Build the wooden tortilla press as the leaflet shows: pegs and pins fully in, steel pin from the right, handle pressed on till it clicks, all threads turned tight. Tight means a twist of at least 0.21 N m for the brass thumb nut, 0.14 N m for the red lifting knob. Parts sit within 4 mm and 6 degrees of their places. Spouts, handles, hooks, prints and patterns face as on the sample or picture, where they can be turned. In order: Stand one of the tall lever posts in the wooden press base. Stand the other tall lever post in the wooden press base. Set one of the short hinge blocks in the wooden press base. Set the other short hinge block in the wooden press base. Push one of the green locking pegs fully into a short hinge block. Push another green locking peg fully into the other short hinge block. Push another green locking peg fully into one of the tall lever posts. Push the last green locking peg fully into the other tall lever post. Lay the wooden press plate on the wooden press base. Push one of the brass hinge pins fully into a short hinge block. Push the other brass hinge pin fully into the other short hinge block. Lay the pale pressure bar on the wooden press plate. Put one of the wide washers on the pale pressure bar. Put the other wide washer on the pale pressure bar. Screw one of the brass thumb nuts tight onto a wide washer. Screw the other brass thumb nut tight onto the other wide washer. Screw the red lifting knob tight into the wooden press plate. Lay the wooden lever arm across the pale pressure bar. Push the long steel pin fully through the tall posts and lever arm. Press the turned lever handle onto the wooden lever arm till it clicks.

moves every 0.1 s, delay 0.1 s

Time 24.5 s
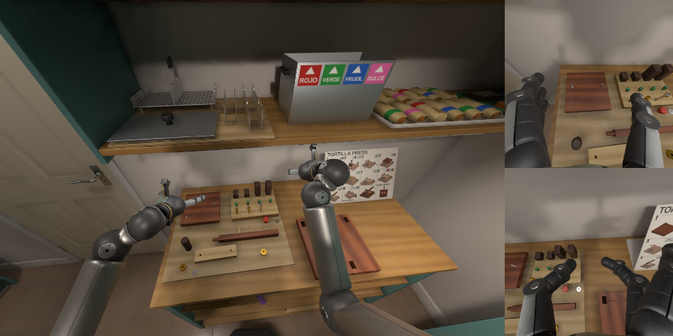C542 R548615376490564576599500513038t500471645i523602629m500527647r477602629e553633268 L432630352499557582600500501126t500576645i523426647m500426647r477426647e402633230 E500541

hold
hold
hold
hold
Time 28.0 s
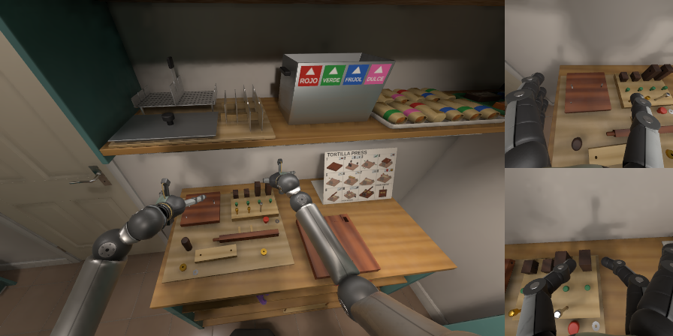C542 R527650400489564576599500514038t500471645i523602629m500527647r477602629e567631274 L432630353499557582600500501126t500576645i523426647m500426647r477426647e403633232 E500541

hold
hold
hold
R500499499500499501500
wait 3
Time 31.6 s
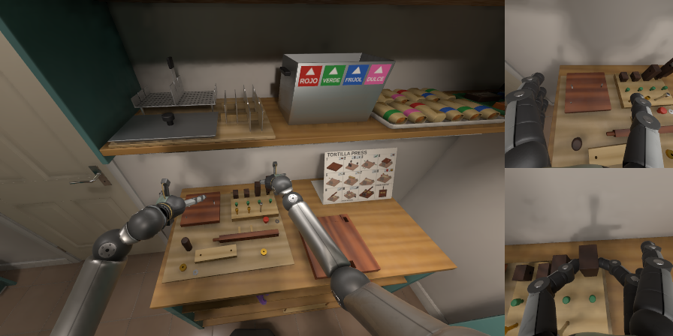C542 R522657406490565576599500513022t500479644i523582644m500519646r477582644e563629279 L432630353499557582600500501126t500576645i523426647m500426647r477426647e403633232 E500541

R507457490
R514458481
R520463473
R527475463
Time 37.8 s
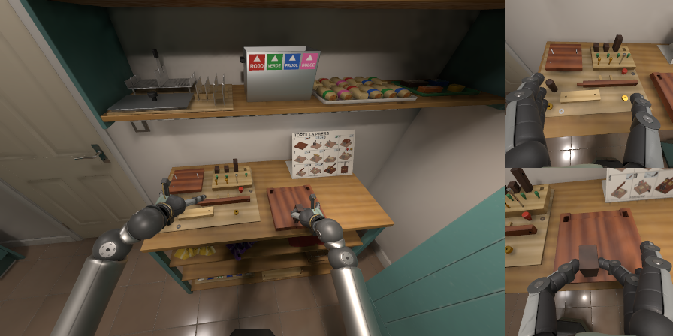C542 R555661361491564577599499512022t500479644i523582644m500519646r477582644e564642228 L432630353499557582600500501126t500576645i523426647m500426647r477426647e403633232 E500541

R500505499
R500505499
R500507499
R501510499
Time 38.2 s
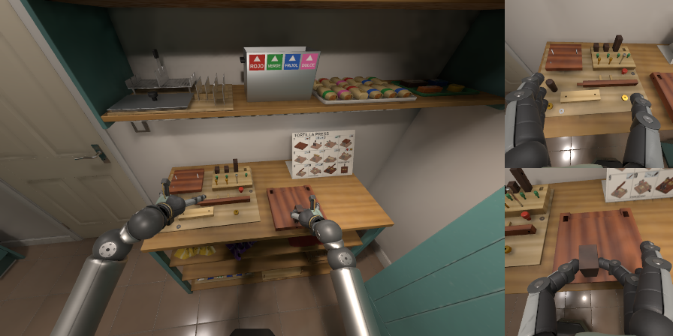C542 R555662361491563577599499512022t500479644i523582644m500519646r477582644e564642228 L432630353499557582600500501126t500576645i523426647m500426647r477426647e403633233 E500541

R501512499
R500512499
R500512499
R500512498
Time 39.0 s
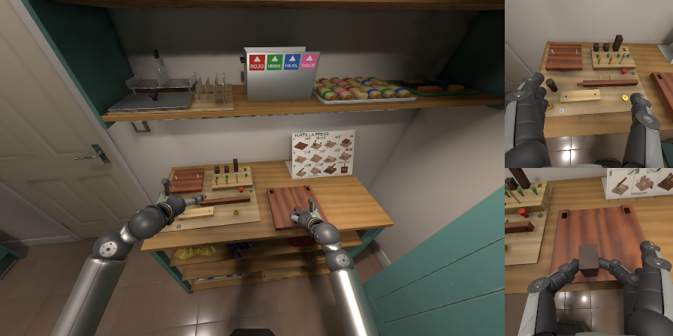C542 R555666361491563577599499512022t500479644i523582644m500519646r477582644e564642227 L432630354499557582600500501126t500576645i523426647m500426647r477426647e403633233 E500541

R500511499e503500500
R500511499e503500500
R500512499e501500500
hold
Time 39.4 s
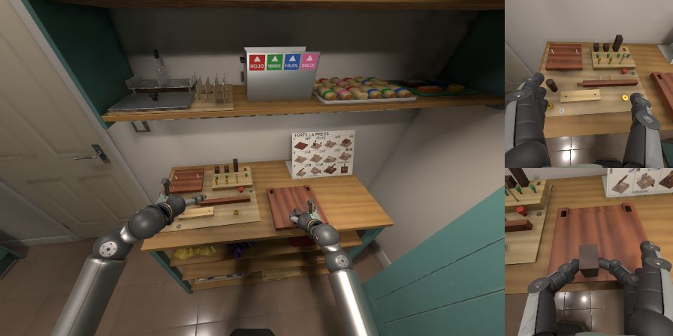C542 R555668361491563578599499512022t500479643i523582644m500519646r477582644e565642227 L432630354499557582600500501126t500576645i523426647m500426647r477426647e403633233 E500541

hold
hold
hold
hold
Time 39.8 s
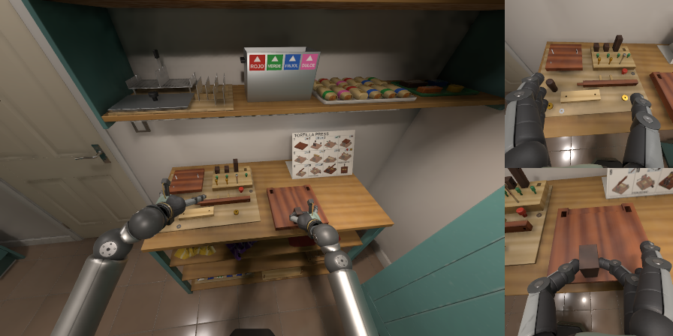C542 R555668362491562578599499512022t500480643i523582644m500520646r477582644e565642227 L432630354499557582600500501126t500576645i523426647m500426647r477426647e403633233 E500541

hold
hold
hold
hold
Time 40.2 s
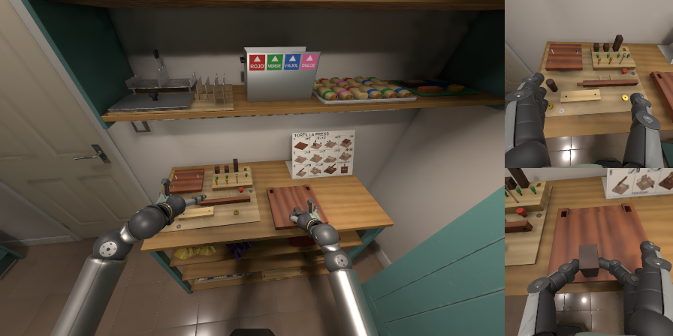C542 R555668362491562578599499512022t500480643i523582644m500520646r477582644e565642228 L432630354499557582600500501126t500576645i523426647m500426647r477426647e403633233 E500541

hold
hold
hold
R501511495t500524489m500462479
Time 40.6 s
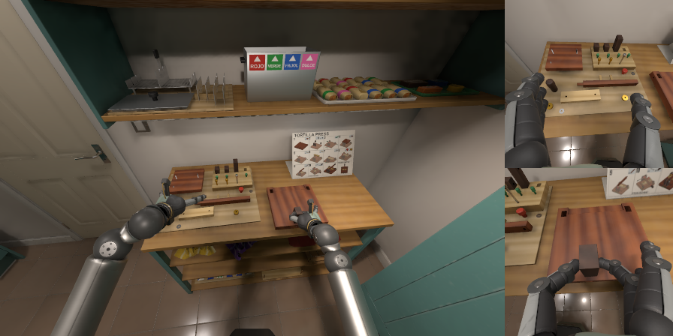C542 R555668362491562578599499512022t500480643i523582644m500520646r477582644e565642227 L432630354499557582600500501126t500576645i523426647m500426647r477426647e403633233 E500541

R501509495t500510497m500484495
R501507496t500499500m500500501
R501504497
R502495498t500499500m500500499
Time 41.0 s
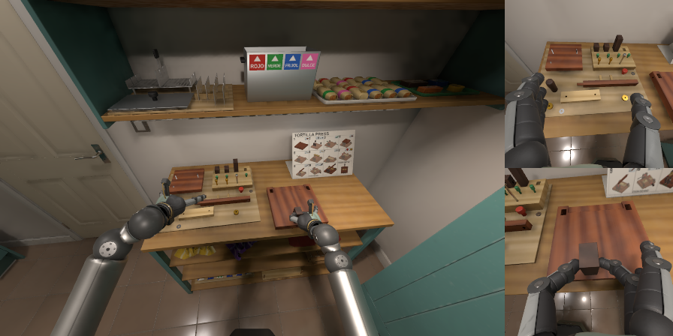C542 R555669361491563577599499512025t500479644i523582644m500521647r477582644e565641227 L432630354499557582600500501126t500576645i523426647m500426647r477426647e403633233 E500541

R502489496
R502482492t500499500m500501499
R501477488
R496475494t500496500i500504498m500505500r500504498
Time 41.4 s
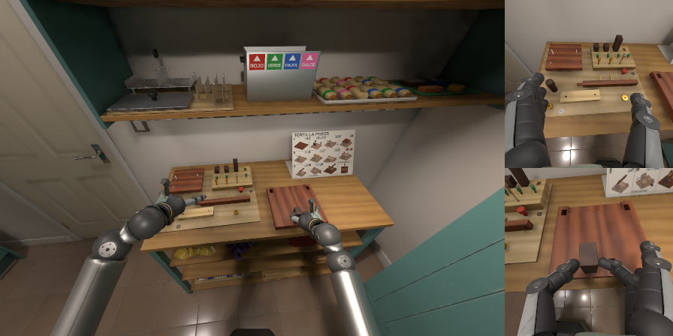C542 R555665359491564577599499512028t500477644i523582644m500522646r477582644e565641226 L432630353499557582600500501126t500576645i523426647m500426647r477426647e403633232 E500541

R490476505i500511493r500511493
R480482522t500496501i500511493r500511493e501501529
R470488537i500510493r500510493e503500543
R466493545t500498501i500510492r500510492e501497551
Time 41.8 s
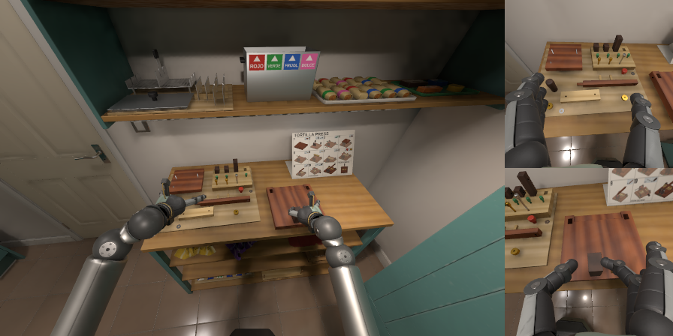C542 R550655363491564577599500512035t500473644i523590639m500526646r477590639e563642231 L432630354499557582600500501126t500576645i523426647m500426647r477426647e403633233 E500541

R464494547500499500500i500509493r500509493e496494554
R464495546t500499500i500507494r500507494e492491553
R463494546e487487553
R465494544e484484549
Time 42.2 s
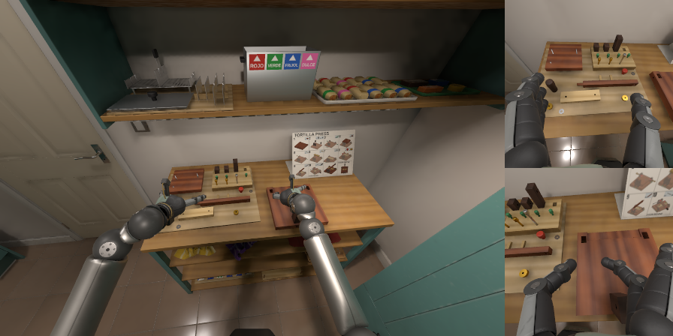C542 R535653382491564576599500513037t500472645i523602630m500527646r477602630e562639253 L432630353499557582600500501126t500576645i523426647m500426647r477426647e403633232 E500541

R468495542i500503497r500503497e482482546
R476497531500499501500i500503497e485485533
R484497519i500503497e489489522
R493497507e494494510
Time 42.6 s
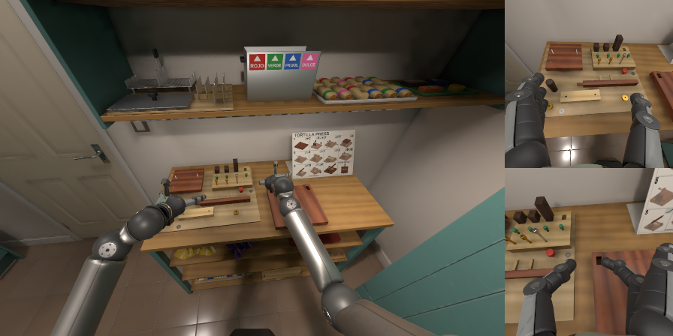C542 R521652400490564576599500513038t500471645i523600632m500527646r477600632e556633271 L432630353499557582600500501126t500576645i523426647m500426647r477426647e404633232 E500541

R499498501500500500500i500503498e497498504
hold
Ri500504496
Ri500502498
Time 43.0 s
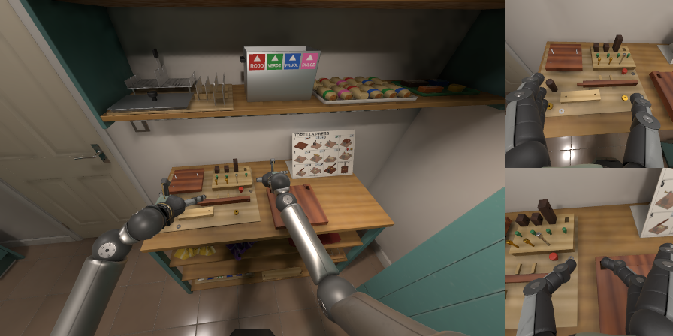C542 R519651402490564576599500513038t500471645i523601631m500527646r477600631e554631274 L432630353499557582600500501126t500576645i523426647m500426647r477426647e403633232 E500541

B505505500
B513513500
B522522500
B530530501
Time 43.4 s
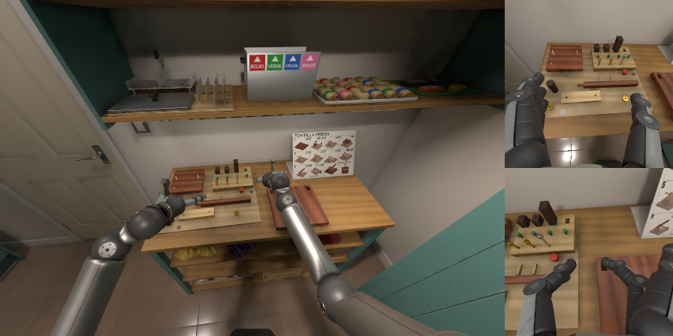C542 R518651403489564576599501513038t500471645i523602629m500527646r477600631e552631276 L431629354499557582600500501126t500576645i523426647m500426647r477426647e402633234 E500541

R496501502 B537537501
B542542501
B545545500
B545545500
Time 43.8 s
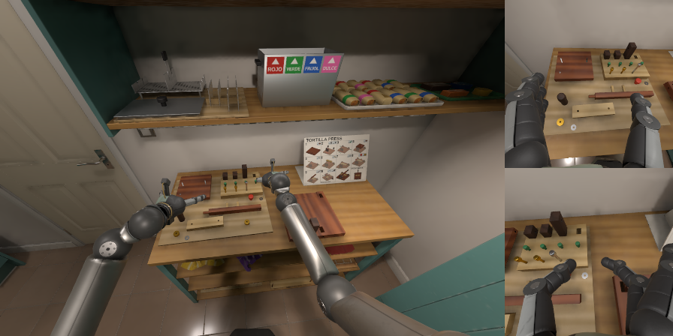C542 R519651403489564576599500513038t500471645i523603629m500527646r477600631e553631274 L432630354499557582600500501126t500576645i523426647m500426647r477426647e403633232 E500541

B544544501
B540540501
B536536501
B529529500
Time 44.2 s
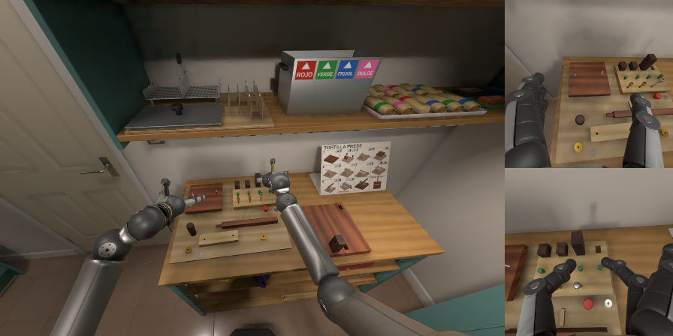C542 R519651402490564576599500513038t500471645i523603629m500527646r477600631e554631273 L432630353499557582600500501126t500576645i523426647m500426647r477426647e404633231 E500541

B521521500
B512512500
hold
hold
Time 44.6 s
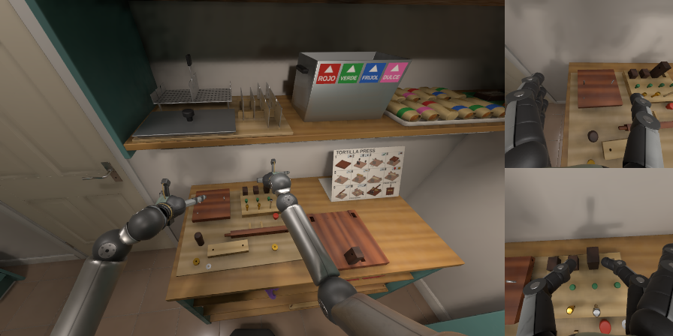C542 R520651401490565576599500513038t500471645i523603629m500527646r477600631e556631272 L433630352499557582600500501126t500576645i523426647m500426647r477426647e405633230 E500541

hold
hold
hold
hold
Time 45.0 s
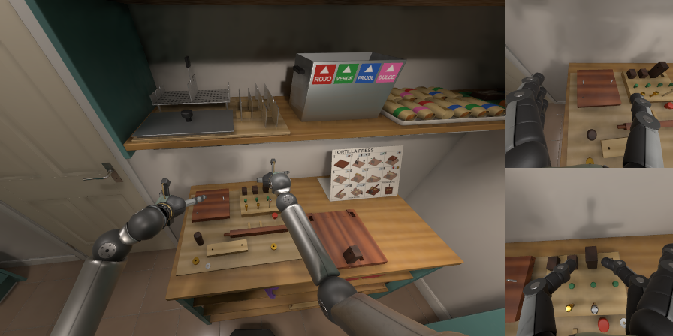C542 R519651402489564576599500513038t500471645i523603629m500527646r477600631e553631275 L432629353499557582600500501126t500576645i523426647m500426647r477426647e403633233 E500541

hold
hold
hold
hold
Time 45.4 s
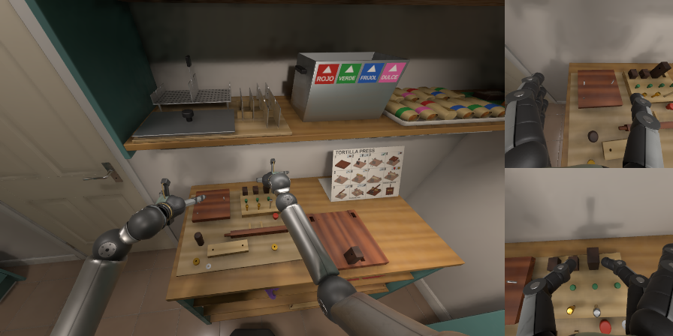C542 R519651402490564576599500513038t500471645i523603629m500527646r477600631e554631274 L432630353499557582600500501126t500576645i523426647m500426647r477426647e404633232 E500541

R501505501
R501512505
R502521508
R503527510
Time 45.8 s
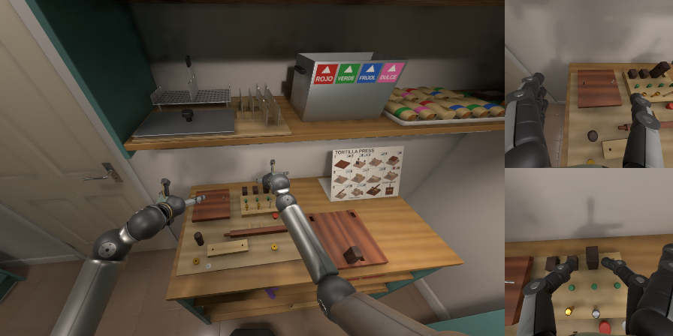C542 R519654403490564576599500513038t500471645i523603629m500527646r477600631e553631274 L432630353499557582600500501126t500576645i523426647m500426647r477426647e403633232 E500541

R504527510
R503522510t500502500m500499501r500502498
R501516507t500505500m500496501
R500509504t500509500m500492500
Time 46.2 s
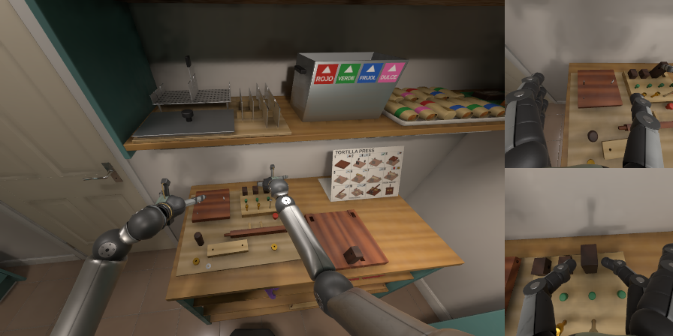C542 R520665408490564576599500513038t500471645i523603629m500527646r477600631e552629277 L432630353499557582600500501126t500576645i523426647m500426647r477426647e403633232 E500541

R501503502t500505500m500495500
R501500500t500505500m500494500
Rt500505498m500491497
Rt500518493i500495504m500473488r500500499
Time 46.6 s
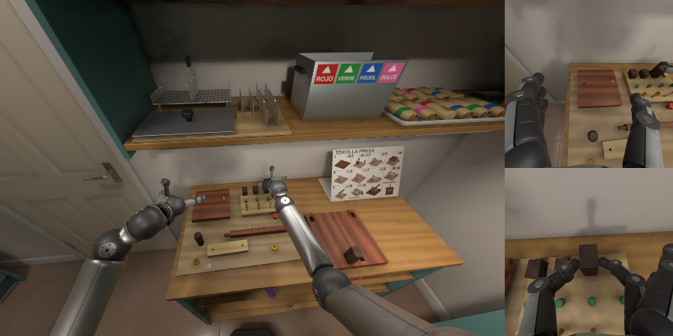C542 R520668410490564576599500513026t500477645i523603629m500522647r477600632e551628278 L432630353499557582600500501126t500576645i523426647m500426647r477426647e404633232 E500541

Rt500529486i500494505m500459475r500497502
Rt500531483i500494505m500455471r500495504
Rt500531484i500494505r500495504
Ri500494505r500497502
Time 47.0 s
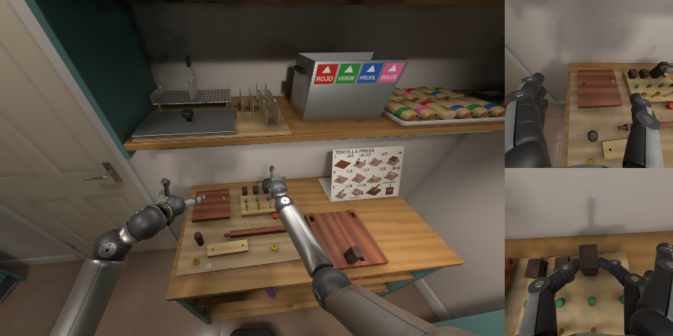C542 R520668410490564576599500513022t500479644i523597634m500520646r477593637e551628278 L432630353499557582600500501126t500576645i523426647m500426647r477426647e404633232 E500541

Ri500493505r500498501
Ri500493504r500498501
R501498499i500494504r500496502
R501495499i500493504r500495503
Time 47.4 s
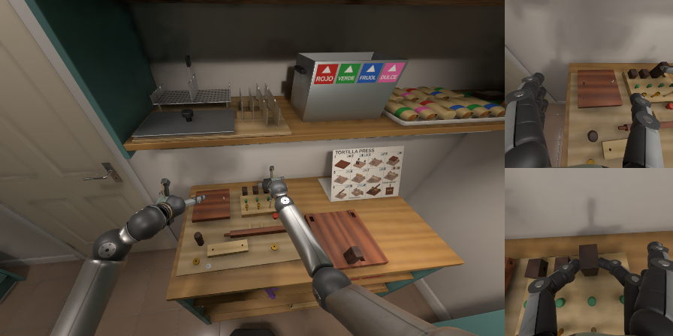C542 R520668410490564576599500513022t500480644i523588640m500520646r477589640e551628278 L432630353499557582600500501126t500576645i523426647m500426647r477426647e403633232 E500541

R501489499i500493504r500495503
R501482499i500496502r500495503
R501475498i500497501e503498504
R501468498e504497505
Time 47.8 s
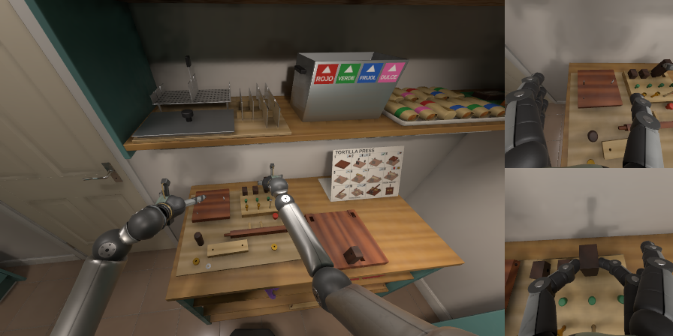C542 R520663410490564576599500513022t500480644i523582643m500520646r477583643e551628278 L432630353499557582600500501126t500576645i523426647m500426647r477426647e404633232 E500541

R501464499i500497501e502496506
R501459499i500497501e500495508
R501457499e499494510
R501462500
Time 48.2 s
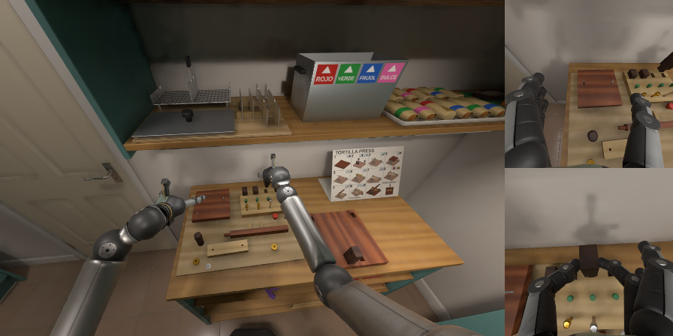C542 R520647409490564576599500513022t500480644i523579644m500520646r477582644e552628280 L432630353499557582600500501126t500576645i523426647m500426647r477426647e403633232 E500541

R501474499
R501487499
R501494499
hold
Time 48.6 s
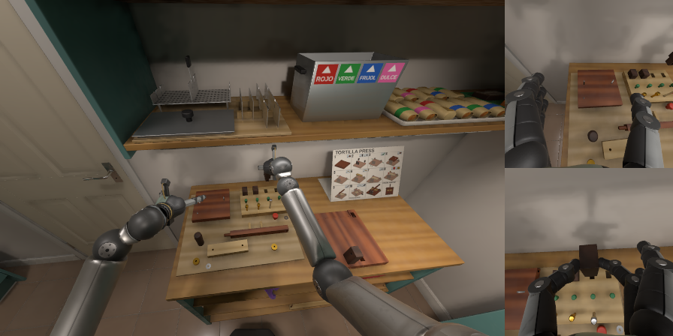C542 R520638410490564576599500513022t500480644i523578645m500520646r477582644e552626282 L432630353499557582600500501126t500576645i523426647m500426647r477426647e403633232 E500541

hold
B498498500
B493492500
B485484500
B477476500
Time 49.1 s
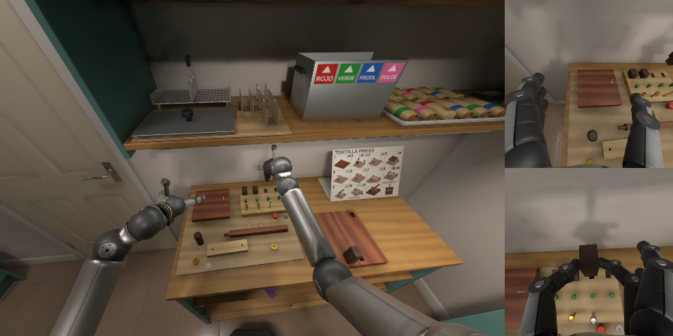C542 R520638409490565576599500513022t500480644i523578645m500520646r477582644e553626281 L432630353499557582600500501126t500576645i523426647m500426647r477426647e405633231 E500541

B469468500
B463462501
B459457501
B456454500
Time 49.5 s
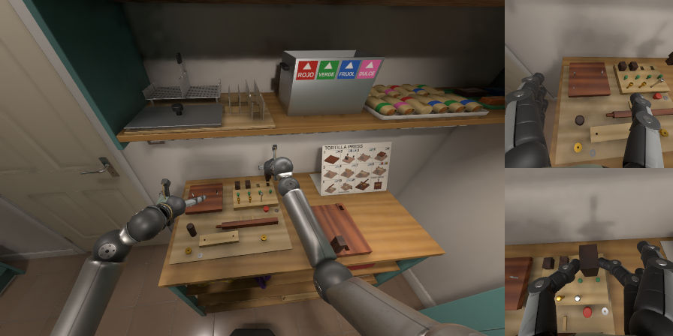C542 R521638409490564576599500513022t500480644i523578645m500520646r477582644e553626281 L433630352499557582600500501126t500576645i523426647m500426647r477426647e404633231 E500541

B455452500
B455453501
B456453501
B458456500
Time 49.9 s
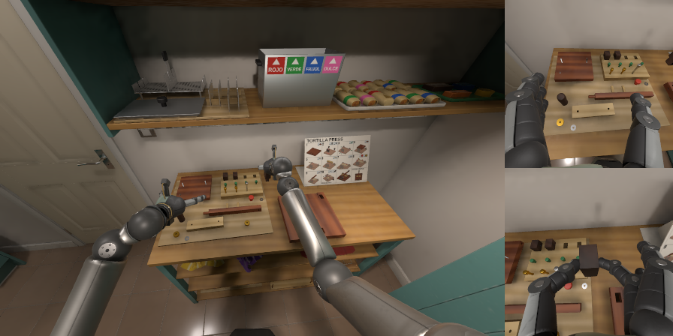C542 R520638410490564576599500513022t500480644i523578645m500520646r477582644e552626282 L432630353499557582600500501126t500576645i523426647m500426647r477426647e403633232 E500541

B464462500
B468467500
B475474500
B483482500
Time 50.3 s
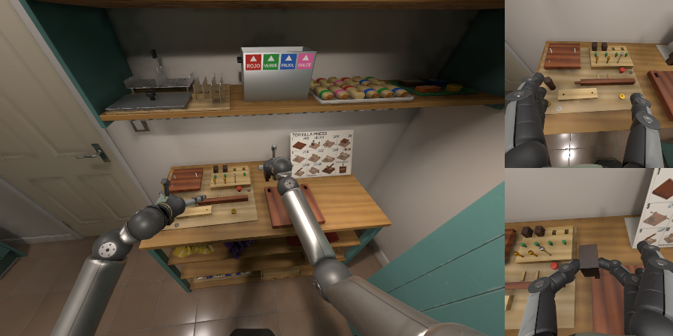C542 R519638410489564576599501513022t500480644i523578645m500520646r477582644e551626284 L432629353499557582600500501126t500576645i523426647m500426647r477426647e402633233 E500541

B491491500
hold
hold
hold
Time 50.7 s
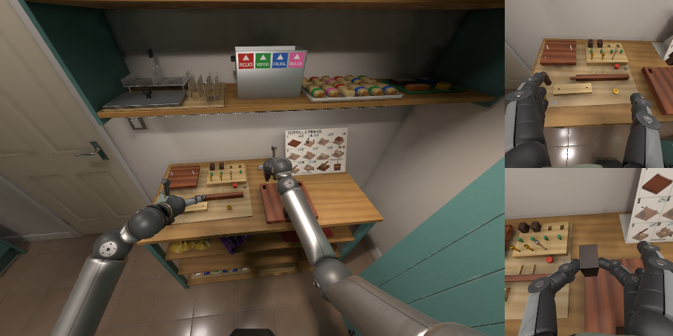C542 R519638410489564576599501514022t500480644i523578645m500520646r477582644e551626284 L432629354499557582600500501126t500576645i523426647m500426647r477426647e402633233 E500541

hold
hold
hold
hold
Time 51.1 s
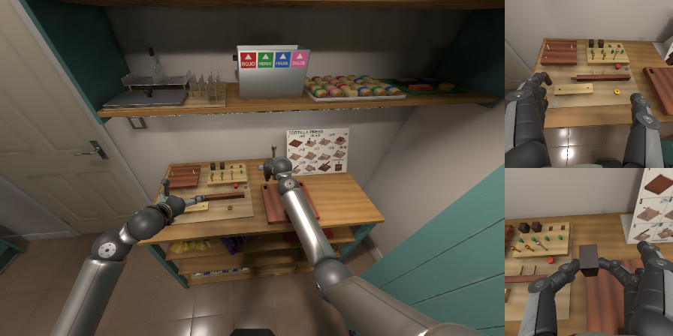C542 R520638409490564576599500513022t500480644i523578645m500520646r477582644e552626282 L432630353499557582600500501126t500576645i523426647m500426647r477426647e404633231 E500541

hold
hold
hold
R506492497504501500500
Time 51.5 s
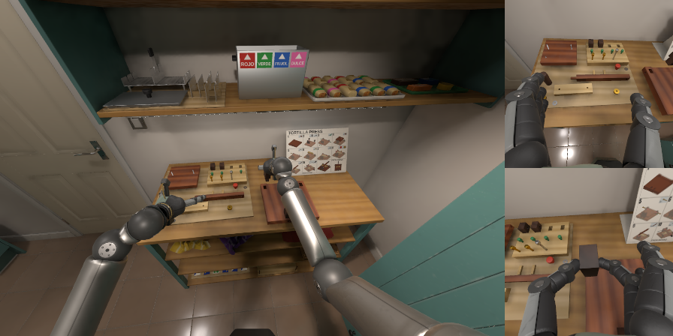C542 R520638410490564576599500513022t500480644i523578645m500520646r477582644e552626282 L432630353499557582600500501126t500576645i523426647m500426647r477426647e403633232 E500541

R514486493508503500500
R525485483510502500500
R533488472511500501500
R540493463513498503500e518525449
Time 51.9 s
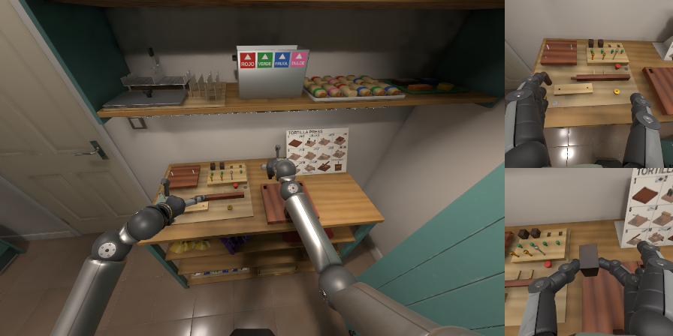C542 R525633406492557582599499511022t500480644i523578645m500520646r477582644e557629277 L432630353499557582600500501126t500576645i523426647m500426647r477426647e404633231 E500541

R543498457513496504500e516524441
R542503453505497503500e512517449
R539507453495499500500e507509464
R532519459485501497500e500504481
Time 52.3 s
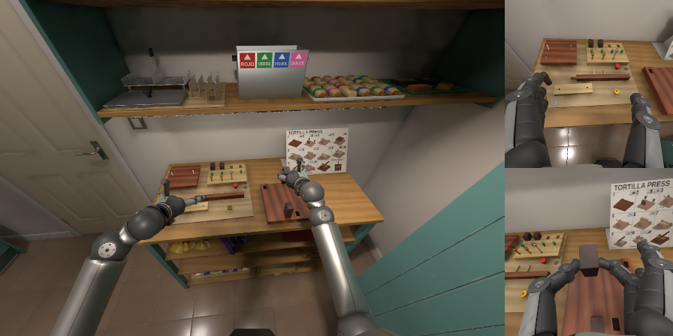C542 R543632389486544589599501515022t500480644i523578645m500520646r477582644e563639255 L432630353499557582600500501126t500576645i523426647m500426647r477426647e403633232 E500541

R527532464479503496500e494502491
R522542471485503497500e500503485
R518545479494502499500e509503475
R513537485498501500500e510502478
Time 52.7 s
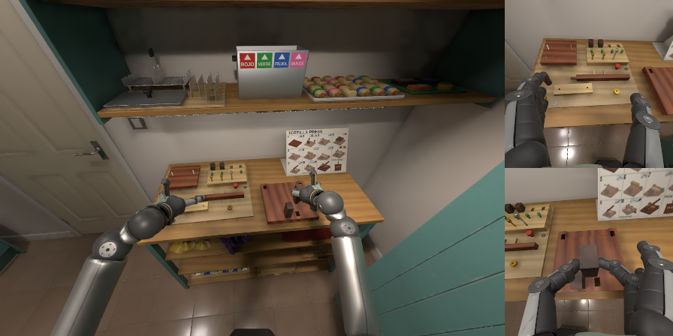C542 R555645374491563577599500512022t500480644i523578645m500520646r477582644e564641246 L432630353499557582600500501126t500576645i523426647m500426647r477426647e403633232 E500541

R509524490
R504511495
hold
R500500499
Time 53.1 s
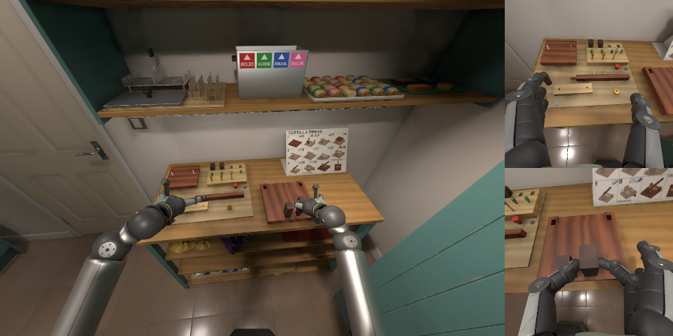C542 R559656370492564576599500511022t500480644i523578645m500520646r477582644e566641239 L432629353499557582600500501126t500576645i523426647m500426647r477426647e403633232 E500541

hold
hold
R500502500
R500505501501501500500
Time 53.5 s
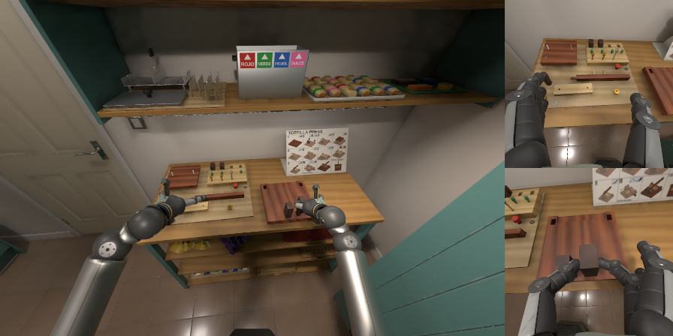C542 R559657370492564576599500511022t500480644i523578645m500520646r477582644e567641238 L432630353499557582600500501126t500576645i523426647m500426647r477426647e403633232 E500541

R500507501
R500507501
R499504500501500500500
hold
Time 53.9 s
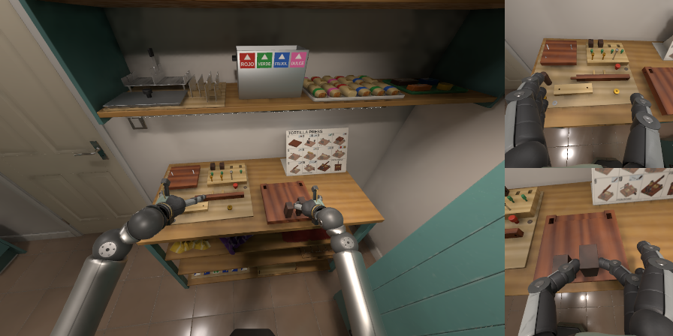C542 R559660371492564577599500510022t500480644i523578645m500520646r477582644e567641238 L432630353499557582600500501126t500576645i523426647m500426647r477426647e403633232 E500541

hold
hold
hold
R501501500
R500503500
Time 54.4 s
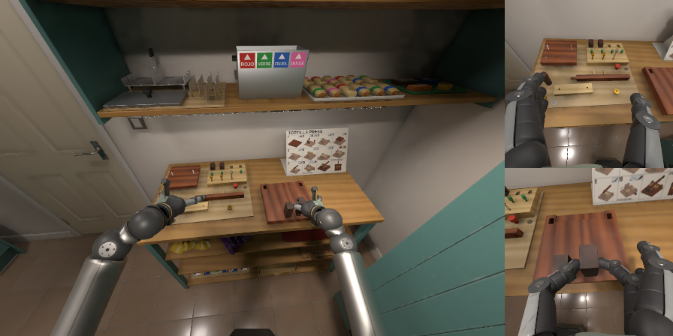C542 R559660371492563577599499510022t500480644i523578645m500520646r477582644e568641238 L432630353499557582600500501126t500576645i523426647m500426647r477426647e403633232 E500541

R500504499
R500504499
R501505499
R501507499
